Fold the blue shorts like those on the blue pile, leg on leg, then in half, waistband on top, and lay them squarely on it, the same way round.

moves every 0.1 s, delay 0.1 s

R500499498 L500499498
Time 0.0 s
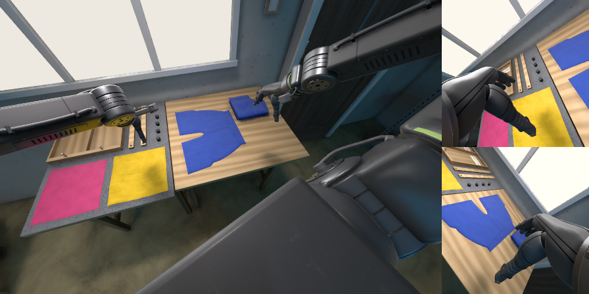C554 R537590352500600500446500584081t513490603i518589604m503590605r489590602l476588586e590499291 L430602341500600500554500416081t513510603i518411604m503410605r489410602l476412586e399539261 E467554

B503498497
B511492490
L500500500 B523485481
B533478472
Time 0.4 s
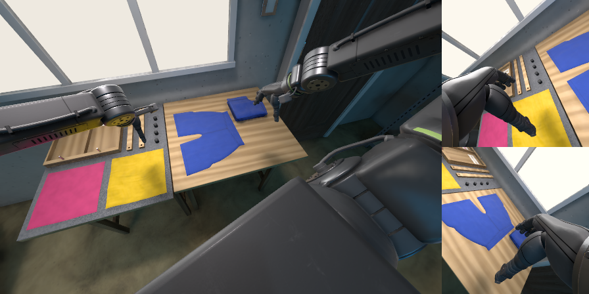C554 R537589353500600500446500584081t513490603i518589604m503590605r489590602l476588586e590499293 L430601342500600500554500416081t513510603i518411604m503410605r489410602l476412586e399539261 E467554

B541471464
B547467459
B550465457
B549465457
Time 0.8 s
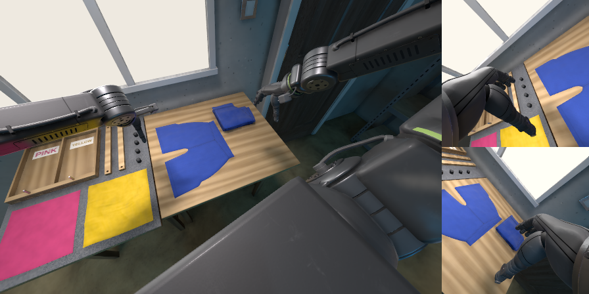C554 R537590353500600499446500584081t513490603i518589604m503590605r489590602l476588586e589499289 L430602341500600500554500416081t513510603i518411604m503410605r489410602l476412586e399539256 E467554

B546467460
B541471464
B534477470
B524483479
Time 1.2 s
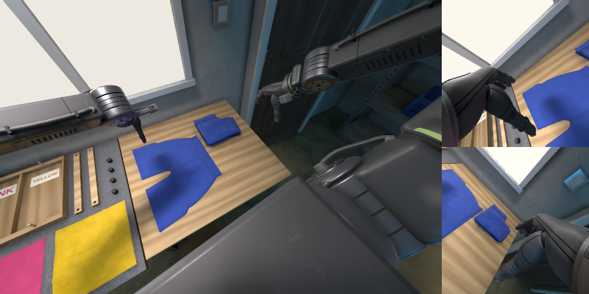C554 R537590352499600499446500584081t513490603i518589604m503590605r489590602l476588586e589499288 L430602340500600499554500416081t513510603i518411604m503410605r489410602l476412586e398538256 E467554

B513491489
hold
hold
hold
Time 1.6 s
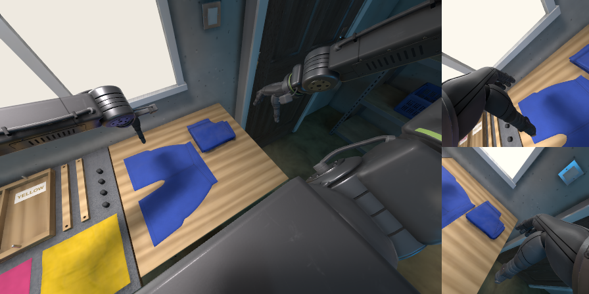C554 R537590351500600500446500584081t513490603i518589604m503590605r489590602l476588586e590499290 L430601340500600500554500416081t513510603i518411604m503410605r489410602l476412586e398538260 E467554

hold
hold
hold
hold
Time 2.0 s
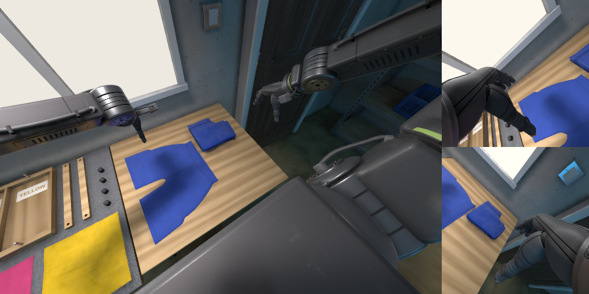C554 R537590352500600499446500584081t513490603i518589604m503590605r489590602l476588586e590499291 L430602341500600499554500416081t513510603i518411604m503410605r489410602l476412586e399539261 E467554

hold
hold
hold
hold
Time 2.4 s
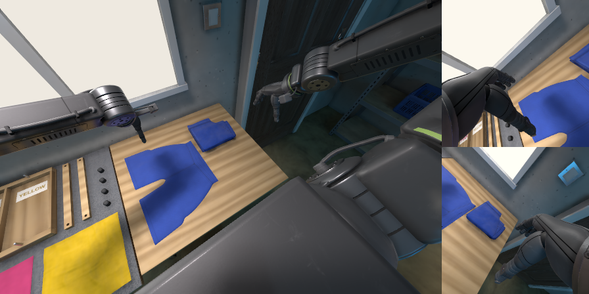C554 R537590352500600500446500584081t513490603i518589604m503590605r489590602l476588586e590499291 L430602341500600500554500416081t513510603i518411604m503410605r489410602l476412586e399539261 E467554

hold
E509500
E531500
E559500
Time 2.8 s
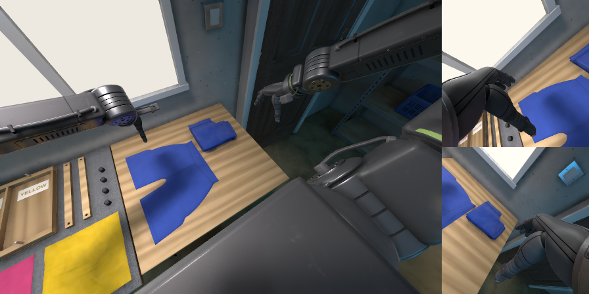C554 R539590352500600500448500585081t513490603i518589604m503590605r489590602l476588586e591499289 L432602342500600500553500415081t513510603i518411604m503410605r489410602l476412586e399539263 E468554

E578499
E575499
E552500
hold
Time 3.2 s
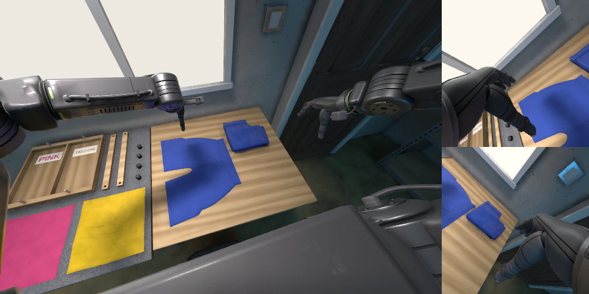C554 R572590335500600500475500597081t513490603i518589604m503590605r489590602l476588586e604499260 L467602357500600500525500403081t513510603i518411604m503410605r489410602l476412586e413539291 E485554

hold
hold
hold
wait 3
R499504498e500505501 L499504499e500505500
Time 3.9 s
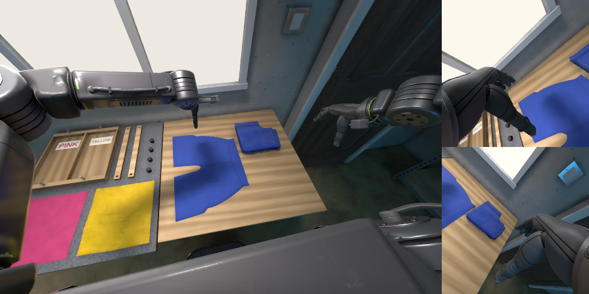C554 R578590330499600500481500598081t513490603i518589604m503590605r489590602l476588586e606499253 L475602358500600500520500402081t513510603i518411604m503410605r489410602l476412586e417539296 E489554

R499511498e500513501 L499512499e500513500
R499521499e502523502 L499521498e501522500
R499529499e506532502 L499529499e501529501
R499532499e507536502 L499532499e501531501
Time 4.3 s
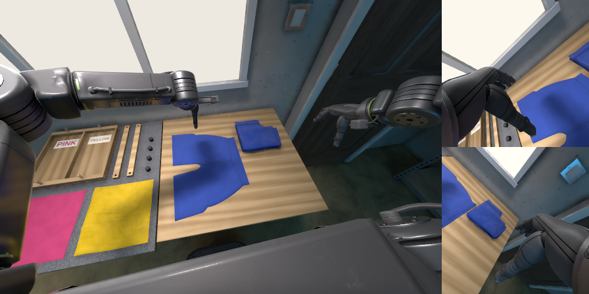C554 R578590330499600500481500598081t513490603i518589604m503590605r489590602l476588586e606498254 L475602358500600500520500402081t513510603i518411604m503410605r489410602l476412586e417538296 E489554

R499532499e506535502 L499531499e501531501
R499529498e503531502 L500529498e501530500
R499526498e500527501 L499525498e500527500
R499522498e495522501 L499522498e500525500
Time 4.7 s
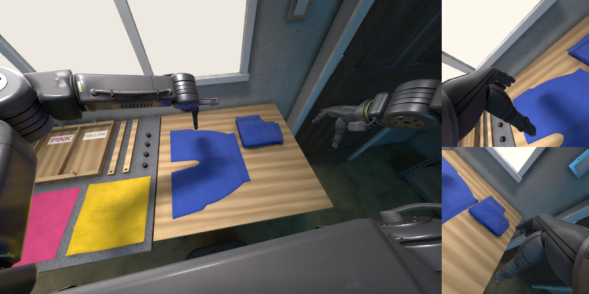C554 R578592330499600500481500598081t513490603i518589604m503590605r489590602l476588586e608500254 L475604358500600500520500402081t513510603i518411604m503410605r489410602l476412586e417539296 E489554

R499515499e491514501 L499515499e500520499
R499508499
hold
hold
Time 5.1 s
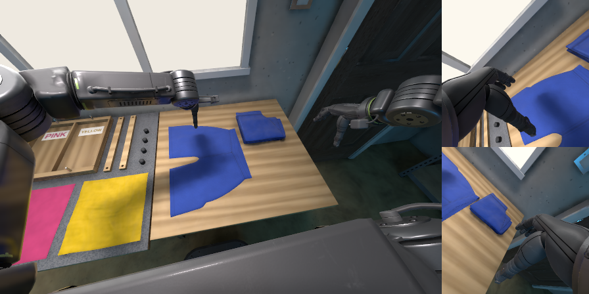C554 R578590330499600500481500598081t513490603i518589604m503590605r489590602l476588586e606499253 L475601358500600500520500402081t513510603i518411604m503410605r489410602l476412586e417539296 E489554

hold
hold
R501500499500501500500
R505501500501503502500e508509497
R511504502502507505500e518520493
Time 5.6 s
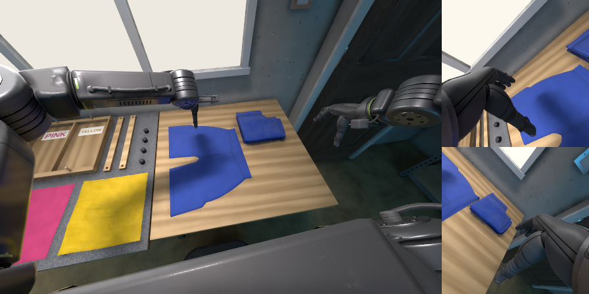C554 R579590330499600500481500598081t513490603i518589604m503590605r489590602l476588586e606499253 L475601358500600500520500402081t513510603i518411604m503410605r489410602l476412586e417539296 E489554

R516509504502510508500e527533489
R518516507502513510500e534548489
R514525510501513512500e538562492
R505534514499513514500e537575501
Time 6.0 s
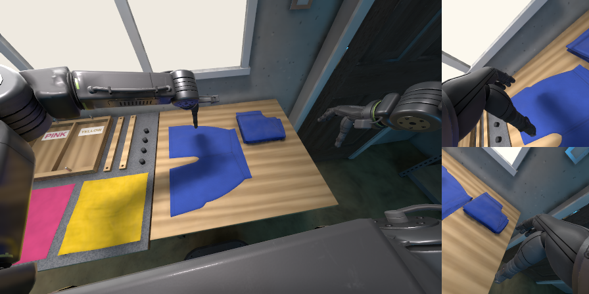C554 R583592332492600502490497600081t513490603i518589604m503590605r489590602l476588586e613507250 L475602358500600500520500402081t513510603i518411604m503410605r489410602l476412586e417539296 E489554

R490541520497511515500e533585512
R472546526495507514500e524590528
R452546532494502512500e512588546
R435540536494496507500
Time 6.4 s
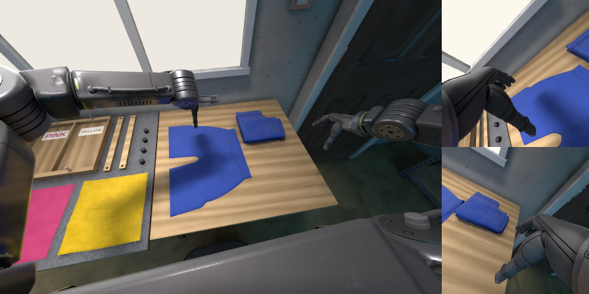C554 R580607339474596501505500600081t513490603i518589604m503590605r489590602l476588586e625540256 L475602359500600500520500402081t513510603i518411604m503410605r489410602l476412586e416539296 E489554

R422531539495492502500e484565574
R416519539497489496500e471546581
R417506538500487491500e462525582
R424495535503487486500e456506578
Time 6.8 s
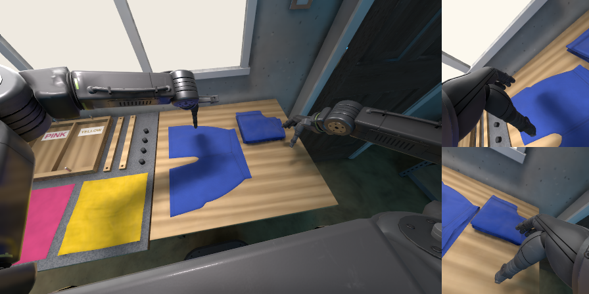C554 R556617351471595492496507600081t513490603i518589604m503590605r489590602l476588586e618558280 L475602358500600500520500402081t513510603i518411604m503410605r489410602l476412586e416539296 E489554

R435487531505488483500e454492569
R448482527507490482500e456485557
R460481522508493484500e462481544
R472482517508495487500e469482532
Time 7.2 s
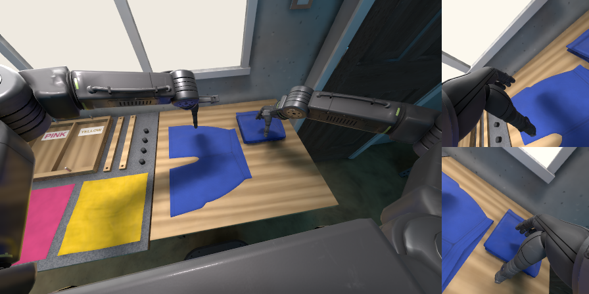C554 R538615360487599493485505599081t513490603i518589604m503590605r489590602l476588586e608556296 L475602358500600500520500402081t513510603i518411604m503410605r489410602l476412586e417539295 E489554

R482487511506497491500e480485520
Re488492511
hold
hold
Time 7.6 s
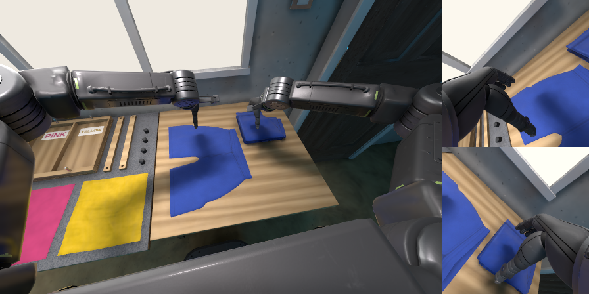C554 R531610366500600500481500598081t513490603i518589604m503590605r489590602l476588586e600551304 L475602358500600500520500402081t513510603i518411604m503410605r489410602l476412586e417539295 E489554

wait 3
R499498498
R499498497
hold
hold
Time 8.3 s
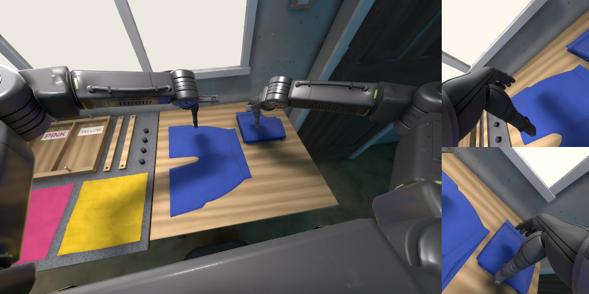C554 R531610365500600500481500598081t513490603i518589604m503590605r489590602l476588586e600551304 L475601358500600500520500402081t513510603i518411604m503410605r489410602l476412586e417538295 E489554

hold
R495501501r500499500l500499500 L493503503t500499500r500501500l500501500
R491503503t500507502i500497501m500498500r500497500l500498501 L486507508t500493502i500504501m500502500r500503500l500502501
R486506506t500502501i500498501r500498500l500499501 L480510513t500499501i500502501r500502500l500501501
R484508507t500507502i500496501m500497500r500496500l500498502 L476512516t500489502i500503501m500503500r500504500l500502502
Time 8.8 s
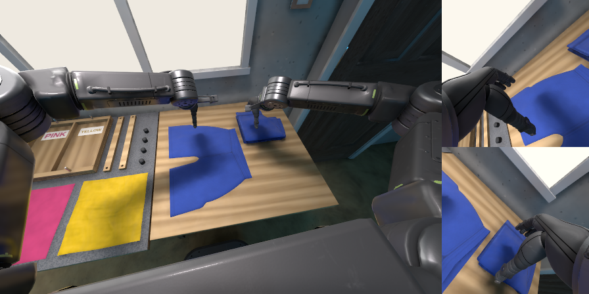C554 R530610366500600500481500598081t513491604i518588604m503589605r490589602l476587586e599551305 L474602359500600500520500402081t513508604i518412605m503411605r490411602l476413586e416539295 E489554

R483509508t500520503i500489503m500493501 L473514518t500482502i500507502m500505501
R483510508t500503500i500497500m500496500r500496500 L472517519t500497500i500505500m500505500r500504500
R482512508i500501499m500496500r500497500l500498501 L472518520m500504500r500503500l500501501
R482513508t500494498i500504498m500496500r500495500 L471520520t500506498i500500499m500504500r500505500l500501501e497514500
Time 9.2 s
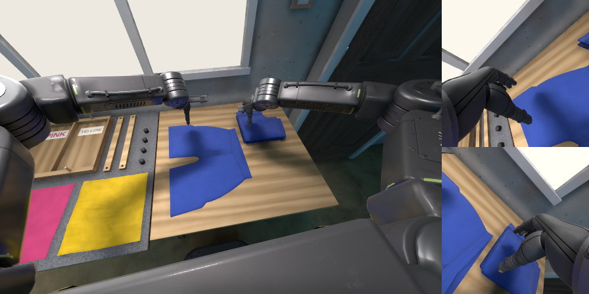C554 R524614369500600500480500598066t513503606i518579607m503583606r490584602l476584588e593553310 L465608366500600499519499402066t513497606i518420606m503417606r490416602l476416588e413544295 E489554

R482514508t500499499i500503498m500496500 L471521520t500501500m500501500l500503502e500512501
R483516508t500503500i500501499m500496500r500495500l500497501 L472523519t500486501i500507501m500504500r500505500l501506503e500516501
R484518508i500498499m500500499r500498500l500496502 L474524518t500497500i500504500m500504500l500503501e502518502
R485518507t500510501i500502500m500498500 L475524518t500500499i500503500m500505500r500505500l500504502e504520502
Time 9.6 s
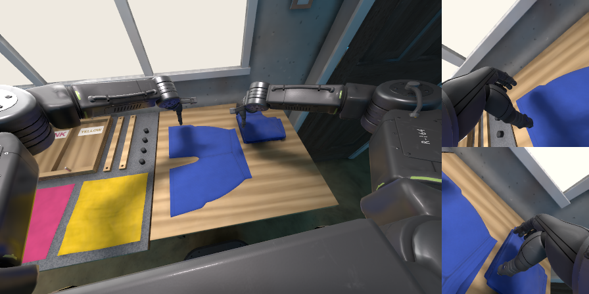C554 R519619372500600500480500598065t513500605i517578607m503579605r490578602l476581589e587556313 L456615373500600499519499402061t513495606i518422606m503420605r490422602l477420590e413549295 E489554

R487520506t500500499i500509498m500498500r500498500l501495502 L477525516t500503499i500502500m500505500l500503501e505520502
R488519505t500502499i500504497m500495500r500495500l501497501 L479525514t500499500i500503500m500505500r500505500l500506502e507518503
R490520505t500500499i500497498m500495500l500496501 L482525513t500497500m500505500
R492520504t500504500i500492499m500495500r500495500l500494501 L484525511i500502500m500505500r500505500l500505500
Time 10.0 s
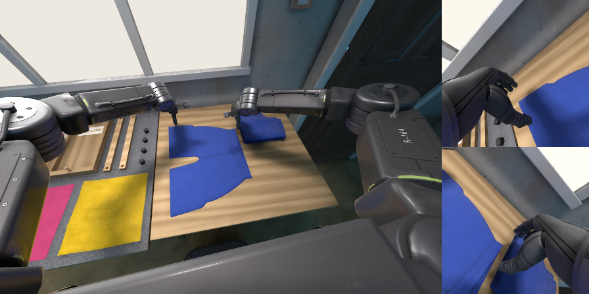C554 R514626374500600500480500598061t513504604i517580606m503575605r490575602l477577591e582559315 L449623379500600499519499402058t513496605i518426606m504426606r490427602l477425592e414554295 E489554

R493520503t500505500i500490500m500495500r500495500 L487524510i500503500
R494520502t500505500i500495500m500495500r500495500l500495500 L488524508t500498500m500504500r500504500l500503500
R495519502t500505500i500496500m500495500r500496500 L490523506t500497500i500503500
R497518501t500505500i500496500m500496500r500496500l500497500 L492521504i500503500m500504500r500503500l500503500
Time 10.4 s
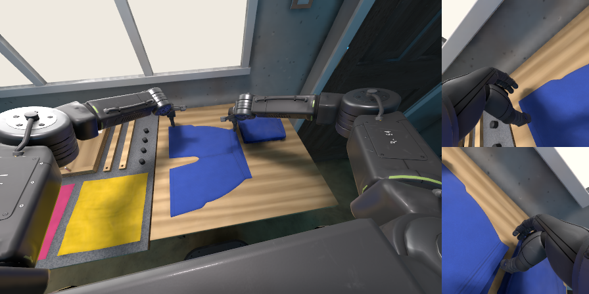C554 R512632376500600500481500598048t513509604i517570606m504569605r490569602l477570592e578563316 L444631382500600499519499402051t513493605i518429606m504431606r490432602l477430592e417560296 E489554

R498516501t500504500i500498500m500499500r500498500 L495519503t500497500i500503500l500502500
R498514500t501515498i500492499m500496499l500499500 L496516502t500497500i500504500
Rt500501500i500498500m500499500 Lt500496500
R500504499t500497500 L499505500501500500500t500497499m500501499
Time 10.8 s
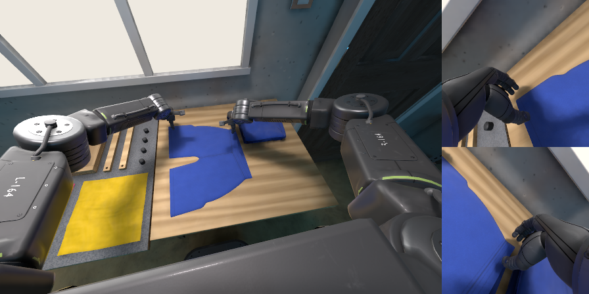C554 R511638376500600500481500598033t513519604i517564605m504565605r490566602l477568592e577566316 L442638384500600499519499402044t513490605i517433606m504435606r490434602l477432592e420565296 E489554

R500501499 Lt501486498i500507499m500504499
Lt500498500i500502500m500500499
Lt500502500i500499499m500498500
Li500497500
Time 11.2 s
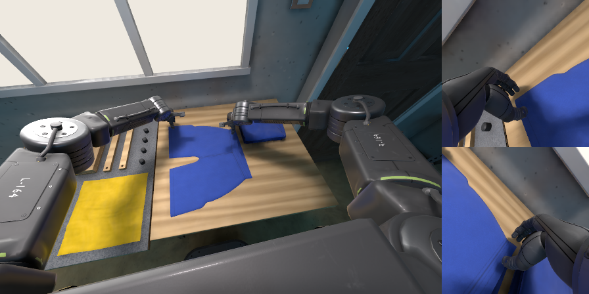C554 R511639377500600500481500598040t513513604i517566606m504566605r490566602l477568592e576566316 L442639384500600500519500402032t513481604i517438605m504437605r490434602l477432592e420565296 E489554

hold
hold
L500498497
hold
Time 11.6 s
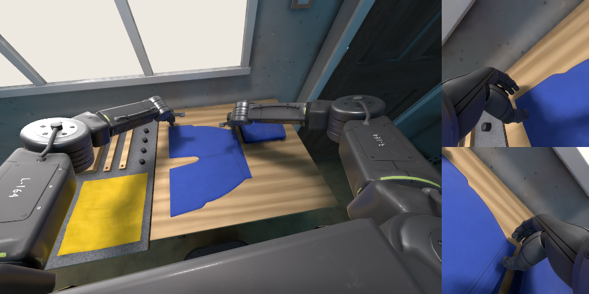C554 R511639377500600500481500598040t513513604i517566606m504566605r490566602l477568592e576566316 L442639384500600500519500402040t513487604i518434605m504434605r490434602l477432592e420565296 E489554

L499498497
hold
hold
L500499498
hold
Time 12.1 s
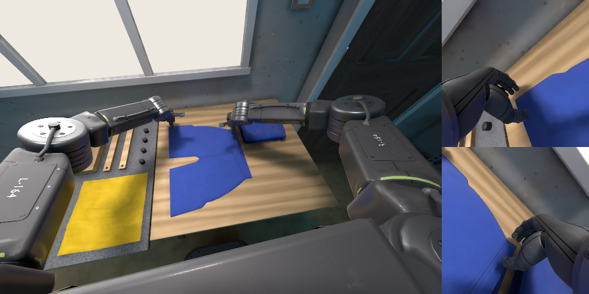C554 R511639377500600500481500598040t513513604i517566606m504566605r490566602l477568592e576566316 L442638384500600500519500402040t513487604i518434605m504434605r490434602l477432592e419565296 E489554

R501502499 L500502498
R500508499e495502501 L500509498
R500514499 L500514498
R500517499 L500517498
R500517498 L500516499
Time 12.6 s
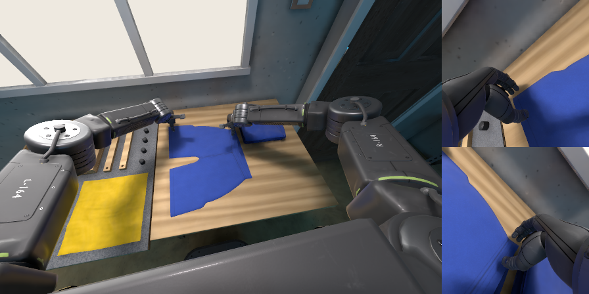C554 R512643377500600500481500598040t513513604i517566606m504566605r490566602l477568592e575568316 L442642384500600500519500402040t513487604i518434605m504434605r490434602l477432592e421567296 E489554

R500514499 L500514498
R500510499 L500510498
hold
R500502499
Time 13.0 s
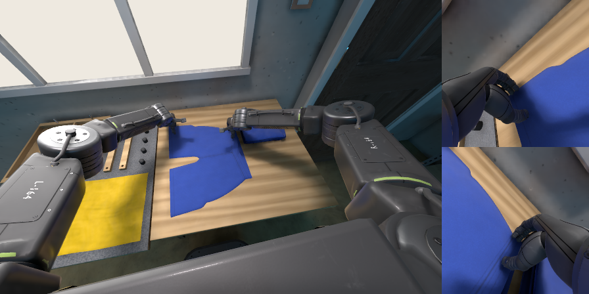C554 R512647377500600500481500598040t513513604i517566606m504566605r490566602l477568592e574570316 L442646384500600500519500402040t513487604i518434605m504434605r490434602l477432592e422570296 E489554

hold
hold
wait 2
R500500498 L500500499
L500501499
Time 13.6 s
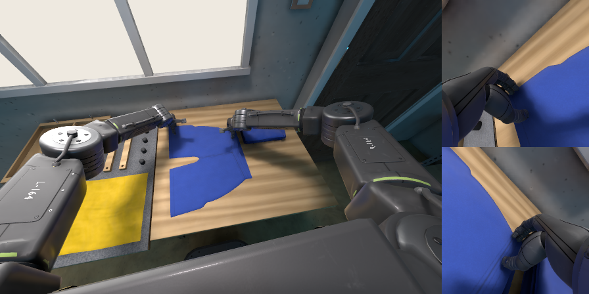C554 R512647377500600500481500598040t513513604i517566606m504566605r490566602l477568592e574570316 L442647384500600500519500402040t513487604i518434605m504434605r490434602l477432592e423571296 E489554

R500501499 L500502498
R500501499 L500502498
hold
R500501499 L500501498
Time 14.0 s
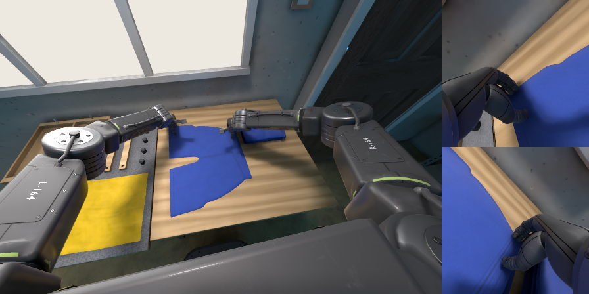C554 R512648377500600500481500598040t513513604i517566606m504566605r490566602l477568592e574571316 L442648384500600500519500402040t513487604i518434605m504434605r490434602l477432592e423571296 E489554

R500501499 L500501498
R500502499 L500502498
R499503498 L500502498
L500502498
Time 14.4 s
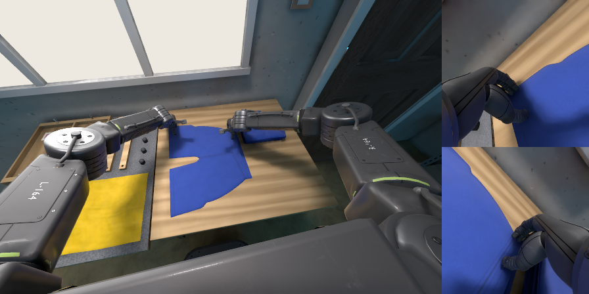C554 R512648377500600500481500598040t513513604i517566606m504565605r490566602l477568592e574571316 L442649384500600500519500402040t513487604i518435605m504434605r490434602l477432592e424572296 E489554

R500502499 L500502498
Ri501500500
Lm500500501
hold
Rt500500501
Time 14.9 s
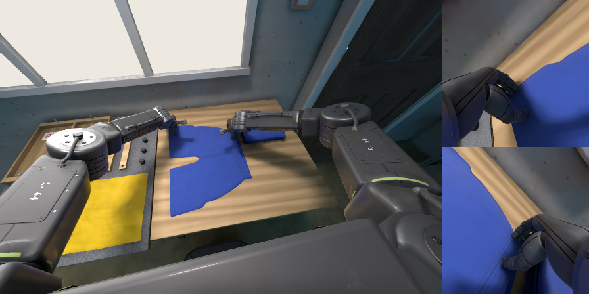C554 R511648377500600500481500598040t513513605i518565606m504565605r490566602l477568592e573572316 L442649384500600500519500402040t513487604i518434605m504434605r490434602l477432592e424572296 E489554

hold
Lt499501501
R500502499t499500500
hold
Lm499500500
R500502498t500504499i500498499m500499500r500495500l500495500 L500503498t500496500i500502500m500501500r500505500l500505500
Rt501512498i500494499m500497500r500493500l500494500 L500503497t501488498i500506499m500503499r500506500l500506500
R500503497t502524494i499488498m500494499 L500502496t502476494i500512498m500507499
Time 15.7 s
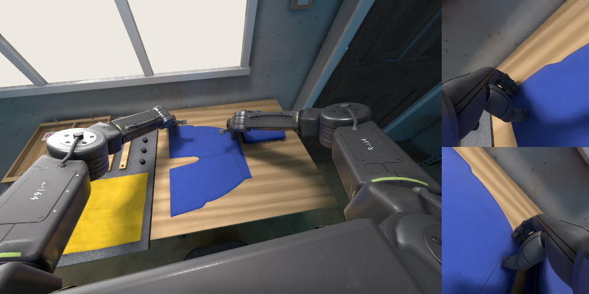C554 R511649377500600500481500598035t513516604i518563605m504565605r490563602l477564592e573572317 L442649384500600500519500402036t512485605i517437605m503435605r490438602l477436592e424572296 E489554

R500502497t504535487i499481496m500490498r500496500l500497500 Lt504464486i500518495m500511497r500504500l500504500
R501502497t504532485i499480494m500489497r500496500l500496500 L500502497t504468485i500518495m500512497r500505500l500504500
R501501496t502516492i500487496m500491498r500494500l500494500 L500501496t501485493i500511497r500506500l500506500
R501501496t500505499i500491498m500495500r500494500l500493500 L500501495t500496499i499508499m500504500r500506500l500506500
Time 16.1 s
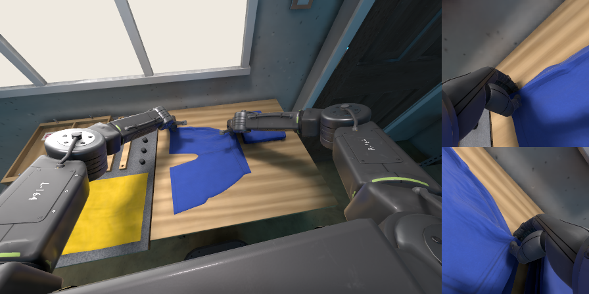C554 R512649376500600500481500598000t515541597i517553603m504554603r490557602l477558592e574572316 L442649383500600500519500402001t515459598i518447603m503445603r490444602l476442592e423572296 E489554

R501502496t499500502i500493499m500498501r500495500 L500501495t499501502i499505500m500502501
Rt499498502i500494499r500496500l500496500 L500502495t499501502m500503501r500504500l501504500
R501503496t499495503i500495500m500499501r500496500l500497500 Lt499503502i500504499r500504500l501503500
R501503496l500497500 L500503496t499501501m500503500r500504500l500504500
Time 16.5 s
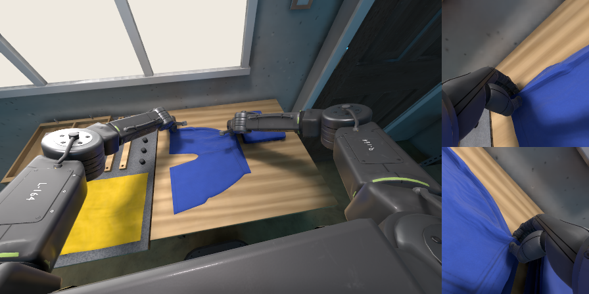C554 R512649376500600501481499598001t515539600i518553604m504553604r490552602l477553592e574572316 L442649383500600501519501402002t514462600i517448604m503447604r490448602l477447592e423572296 E489554

R501503496t499496502 L500503495t499503501i500502500m500501500
R501503496t500505499i500493498m500497500r500498500l500498500 Lt500496499i500505499m500502500
R501503496t500510496i500492497m500496499r500498500 L500502495t501488495i500509498m500504499
R502503496t502519491i499487495m500494498r500498500l500498500 L501503495t503478488i500515495m501508498
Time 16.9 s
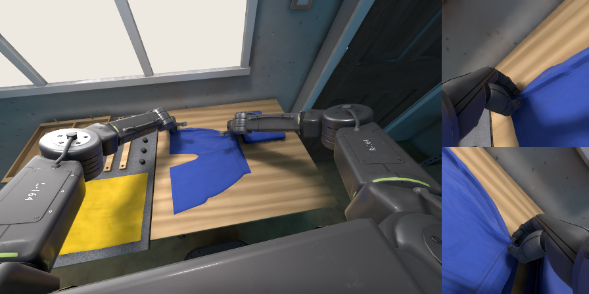C554 R512649375500600501481499598001t514536601i518550604m504550604r490549602l476550592e575572316 L442649382500600501519501402001t514463601i517450604m503449604r490451602l476450592e422572296 E489554

R502502496t502521488i499485494m500493497r500498500 L501503495t503475484i499517492m501509496r500501500l500501500
R502502496t504526484i499481492m500492497 L501503495t504473482i499519491m501510496r500502500l500502500
R502503496t504528482i499479491m501491497r500498500l501499500 Lt504472482i499520491m500510496r500503500
R501503496m501491496 L499502496
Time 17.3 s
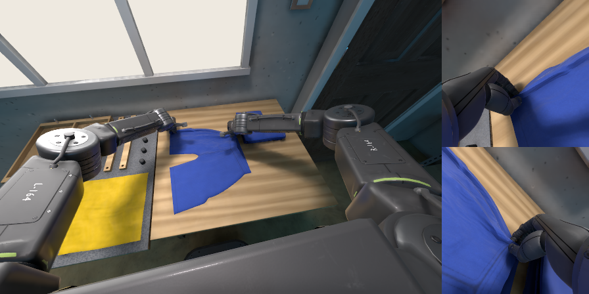C554 R512649374500600501481499598000t514538601i519551605m503549604r490547603l477548592e576572316 L443649381500600501520501402000t514462601i515450604m504451604r490453602l476452592e421571295 E489554

R500503496t504529481i498478490m501490496r500498500l500498500 L500502496m500510496l501501500
R500503496i497478490r500498499l500498500 L500503496t503472481i498522490r500502500l500502500
Lm501510496
Rt504529480i499476489m499489495r500498500l500499500 L501502497m501510496
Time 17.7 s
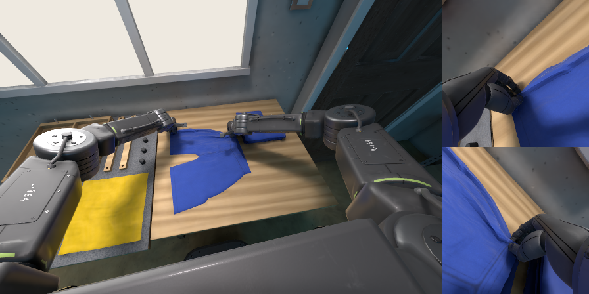C554 R512649373500600501481499598000t514538601i517551605m505549604r490545602l477546592e576572316 L443649381500600501519501402000t516461601i518449605m503452604r490455602l477453592e420571295 E489554

hold
Rr500499500l500499500
Lt503471481i499523490
R501502499
Rt504529480r500499500 Lm501510495r500501500l501501500
Lt503470480
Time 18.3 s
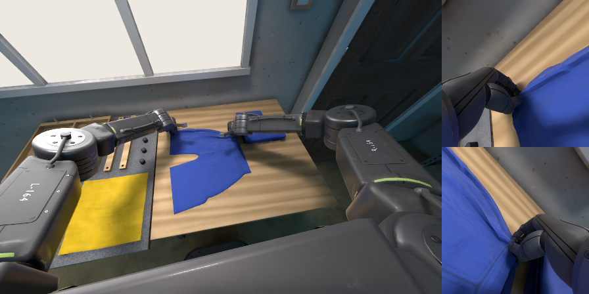C554 R512649373500600501480499598000t514539601i517551606m502548604r490544602l477545592e576572316 L443649380500600501520501402000t516461602i518449605m504452604r490456602l477454592e420571295 E489554

Li498524489
Lm500511495l500501500
L500503499r500501500
Lt503470479
Ll500501500
R501503499 Lt503469479
L500503498e500513497
